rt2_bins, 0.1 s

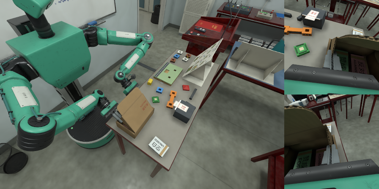R 558 -37 114, 92 -3 -40, -5 -100 -4, 2. L 564 165 122, 85 1 -53, 4 -100 4, 2. Base. Camera 847 -276 826, -33 53 -78, 83 56 3

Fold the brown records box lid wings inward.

0 128 128 127 128 127 128 247 128 128 128 129 127 128 247 128 128 128
